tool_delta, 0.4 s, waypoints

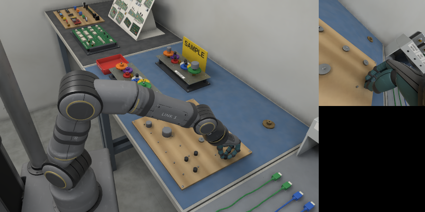R 218 655 549, 0 100 0, 97 0 26, 5, tips 13 31 105, 21 47 106, 6 50 105. Base. Camera 669, 1 64 77, 100 -1 0

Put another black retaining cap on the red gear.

R501500482500500500495t501506498i499498499m500496499 B500500500
